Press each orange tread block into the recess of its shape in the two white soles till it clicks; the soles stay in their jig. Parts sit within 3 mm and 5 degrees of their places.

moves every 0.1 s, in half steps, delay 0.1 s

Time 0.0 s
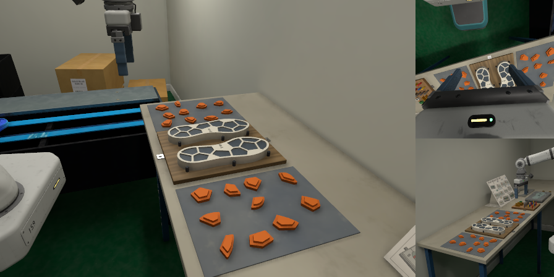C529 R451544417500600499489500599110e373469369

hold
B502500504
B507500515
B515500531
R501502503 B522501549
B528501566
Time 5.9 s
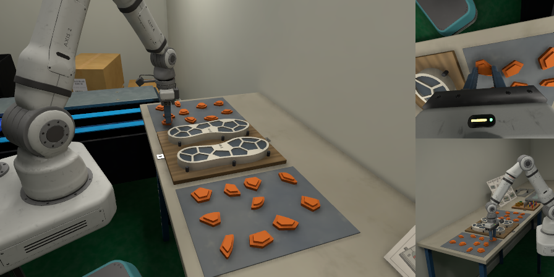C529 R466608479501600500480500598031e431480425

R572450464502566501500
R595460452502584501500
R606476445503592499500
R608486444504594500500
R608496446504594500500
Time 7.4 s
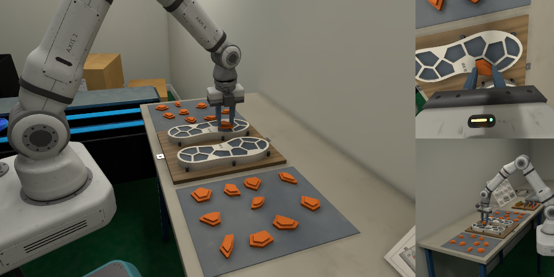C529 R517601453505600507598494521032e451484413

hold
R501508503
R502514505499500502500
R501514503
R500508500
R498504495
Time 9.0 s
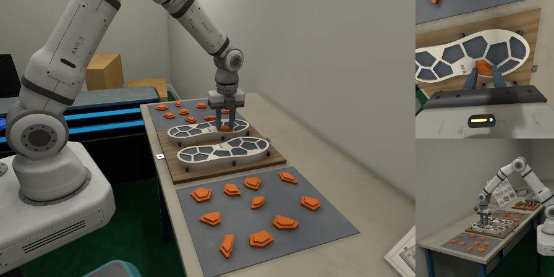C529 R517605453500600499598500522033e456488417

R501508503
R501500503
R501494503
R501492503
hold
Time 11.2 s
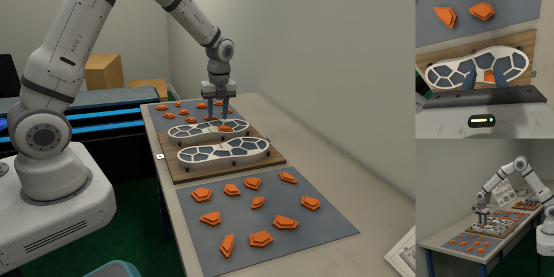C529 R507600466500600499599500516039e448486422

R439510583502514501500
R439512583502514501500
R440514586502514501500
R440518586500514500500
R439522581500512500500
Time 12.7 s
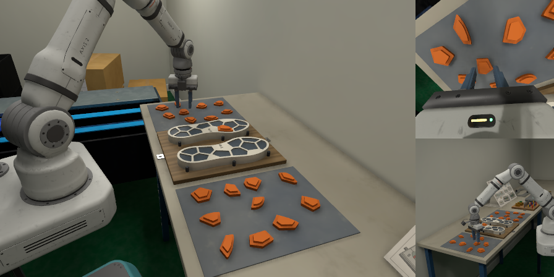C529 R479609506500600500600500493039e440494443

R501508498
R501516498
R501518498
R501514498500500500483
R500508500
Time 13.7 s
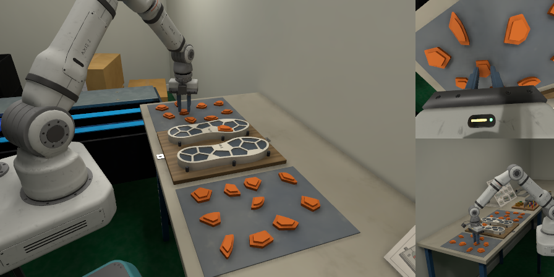C529 R479613506500600500600500493025e441495444

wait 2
R499488497
R500476494500498500500
R502464484500482500500
R507458471500462500500
R513458451500440500500
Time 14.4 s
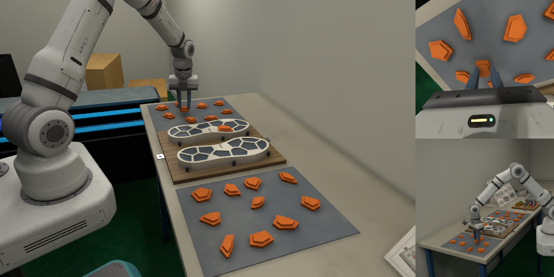C529 R480606502500600500600500507025e440491440

R517462436501422498500
R519472426501414498500
R519480421501414498500
R519486419501414498500
R519490419503412499500
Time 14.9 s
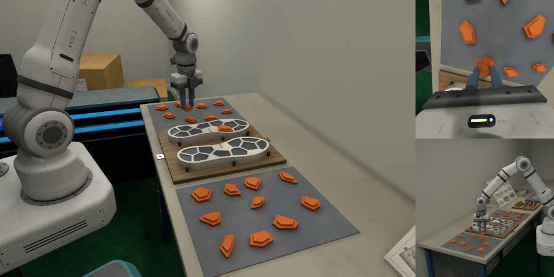C529 R484599483500600502566498575025e438483425

R519496419503412497500
R519498419502412494500
R519502419502412494500
R519504421502414494500
R517506429502424494500
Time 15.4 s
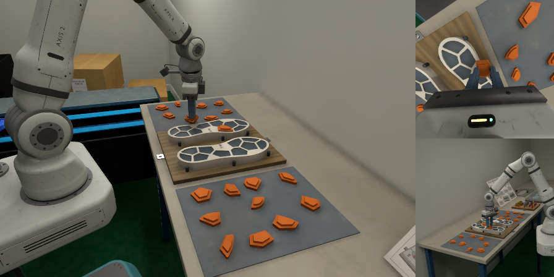C529 R490599461501600506490494599025e437478413

R514508443502436494500
R509510461501454496500
R506508474501472498500
R503504488501486498500
hold
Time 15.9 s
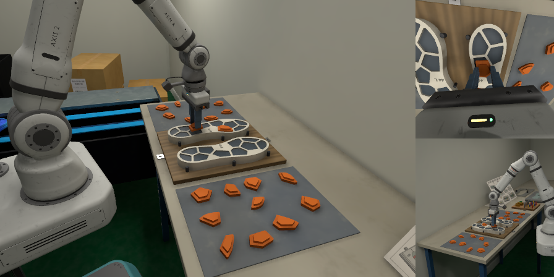C529 R492601451501600509454493588026e437477408

R500500500
hold
hold
R498506499
R498512499
R498512499
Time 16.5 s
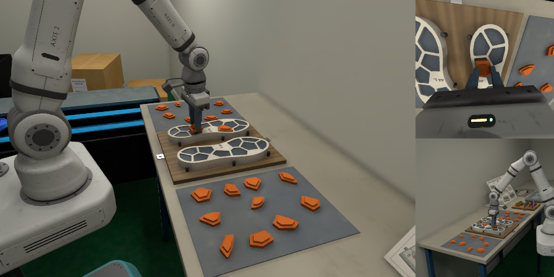C529 R492602451501600509454493588026e438477409

R501508498
R500504496
R499504491498500499500
R499506493493500501500
R499508497486500503500
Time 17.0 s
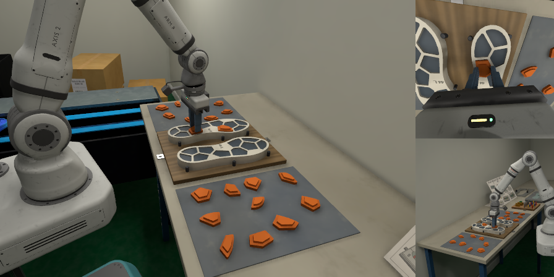C529 R492604449501600507453495588026e439477409

R501514503487500501500
R500522504493500501500
R499530502497500501500
R499538502
R499536504
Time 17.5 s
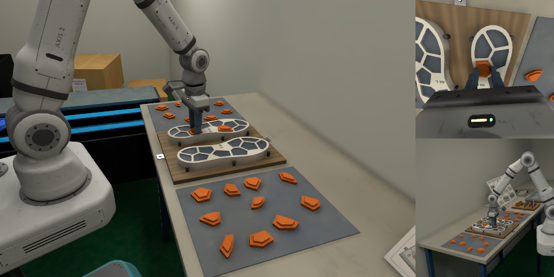C529 R492605450501600500453501588027e440479412

hold
R499522504
R499508504
R499500504
R499492504
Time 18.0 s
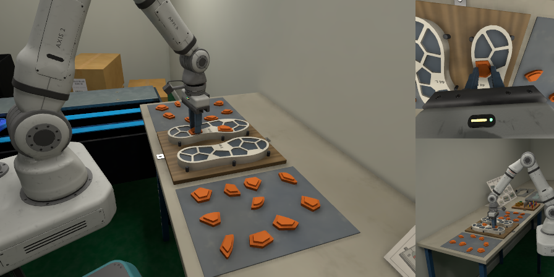C529 R492605450500600499453501588027e440479412

hold
R502494501
hold
hold
R500500500
R500502500500500500510
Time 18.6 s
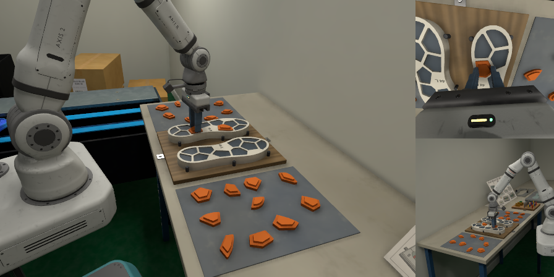C529 R492604450500600499453500588027e440478412

R500502500500500500506
hold
hold
R499498502
R497490507
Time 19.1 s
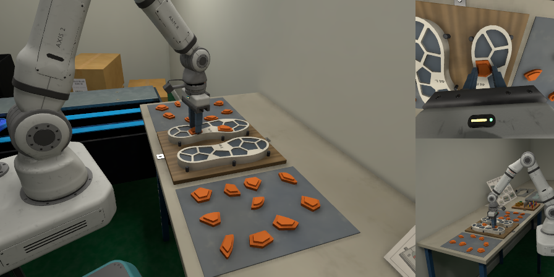C529 R492604450500600499453500588033e440479412

R496482516500498500511
R495482535500490500500
R491488555500478500500
R487500576500464500500
R484510588500454500500
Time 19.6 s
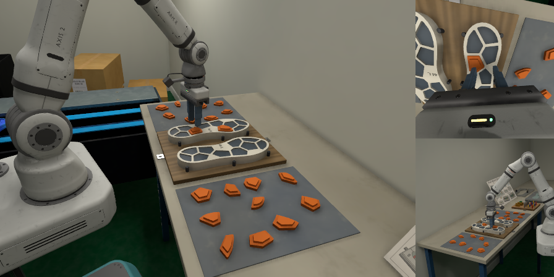C529 R490601460500600499443501582044e439479416

R484518593500450500500
R485522591502452501500
R488524579502456501500
R490522563500464500500
R491518544500474500500
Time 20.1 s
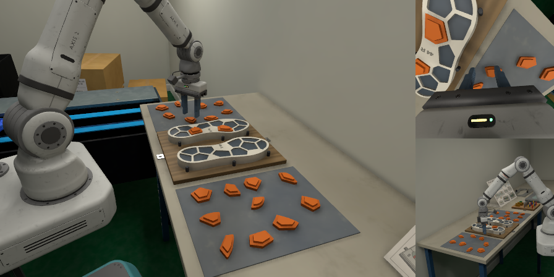C529 R487606483500600499414500550044e442487431

R496514526502484501500
R497510512
hold
hold
hold
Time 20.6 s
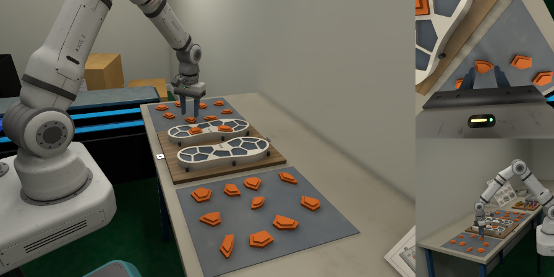C529 R485609488500600500409500541044e442489433

R501508498
R500518500
R500520500
R500514500500500500484
R500508500
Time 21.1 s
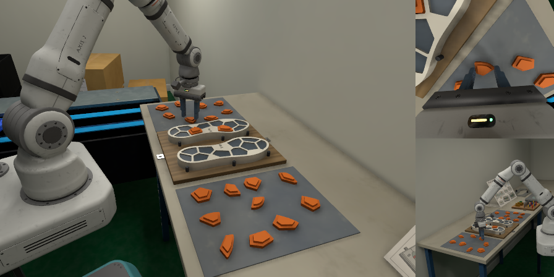C529 R486612488500600500409500542044e444490435

hold
R500502500
hold
hold
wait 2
R500484496
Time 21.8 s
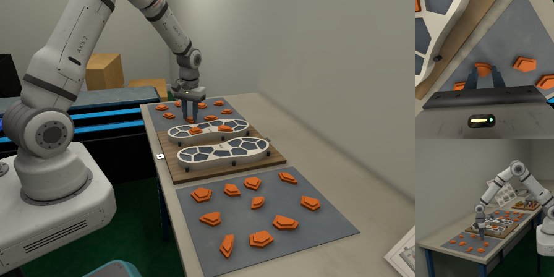C529 R486613488500600500409500542030e444490435

R498468488500498500500
R495452470501486498500
R495446448501472498500
R491448421501454498500
R490456397500440496500
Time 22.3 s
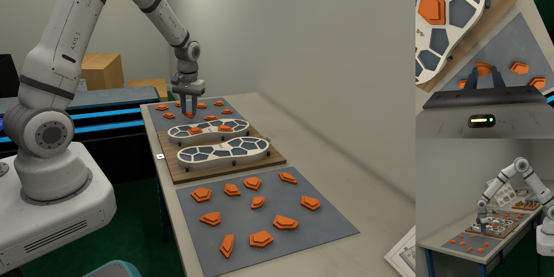C529 R485604482500600500405500532030e440484427

R488470385500434494500
R489484383500436494500
R490500397500442494500
R490510416500452494500
R494518444500466494500
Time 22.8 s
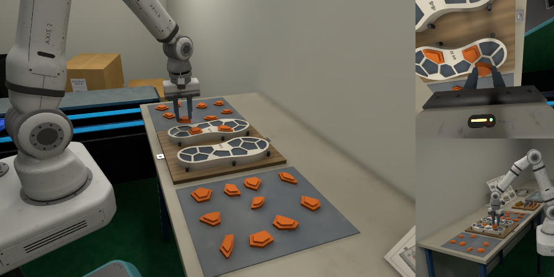C529 R481598450505600504404506471030e428473405

R497520469500478496500
R501514487499490497500
hold
hold
hold
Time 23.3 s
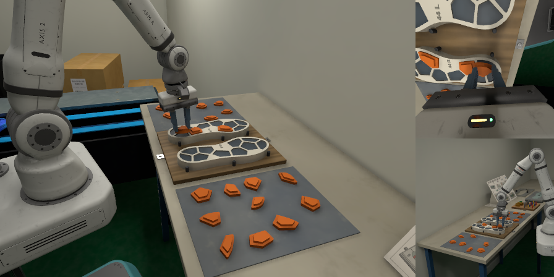C529 R481601444507600504410508458031e428473404

R500506500
R501514498
R501514498
R499508497
R495504496
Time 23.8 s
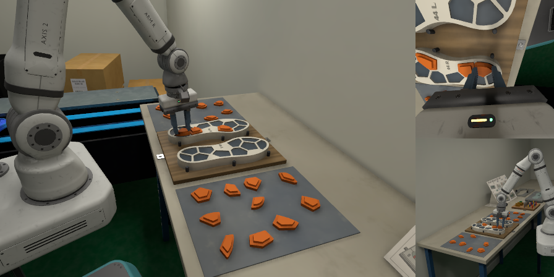C529 R481604444507600504409508458032e429474405

R493504495499500502500
R496504499495500507500
R500506500492500510500
R502514501494500510500
R502522501495500507500
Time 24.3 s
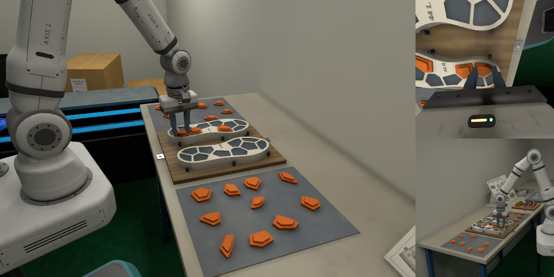C529 R480605444501600500409501458032e432475407

R502530501
R502536501
R502538501
R502534501
R502522501
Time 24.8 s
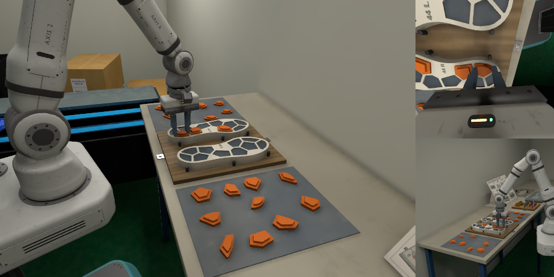C529 R480605444500600499409500458032e433475408

R502508501
R502500501
R502494501
R502492501
hold
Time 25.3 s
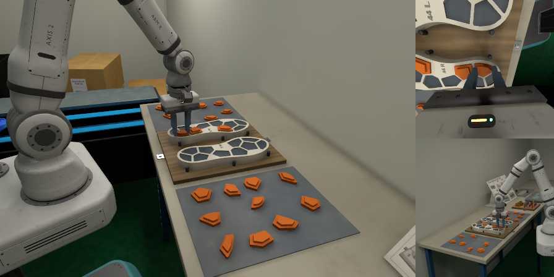C529 R480604444500600499409499458032e432475407

hold
hold
R500502500
R500504500501500498510
R502502501501500498507
hold
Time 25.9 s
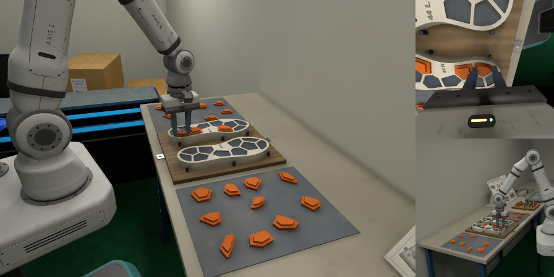C529 R481605444500600499409499458042e433475407

R500500500
R499498502
R501488507
R507478514500498500493
R517476533499486502500
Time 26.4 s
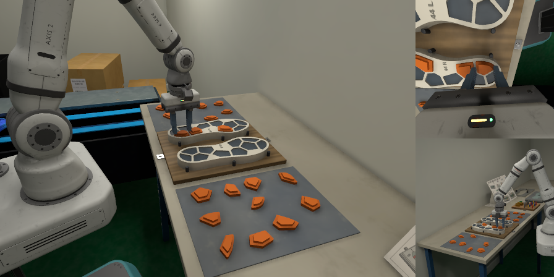C529 R481602445500600499409500458032e432475407

R530482555499474502500
R540494577500458500500
R547504588502446501500
R550510591502440501500
R552516592500440500500
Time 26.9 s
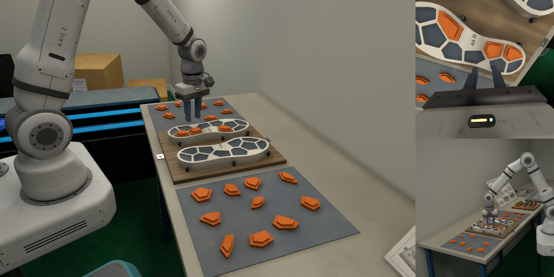C529 R492601465499600499434499425032e441481418

R551520594501440498500
R548524590503442499500
R542524579503448499500
R535522564500456500500
R525518545500468500500
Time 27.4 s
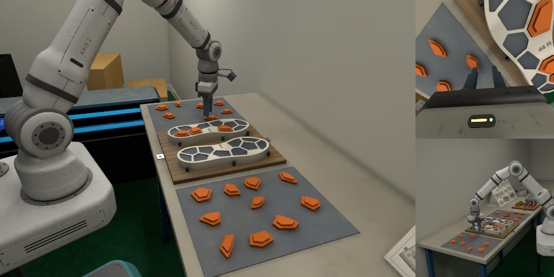C529 R504607488500600499480499402032e452494434

R515514527503480499500
R506508511
hold
R500500500500500500500
hold
hold
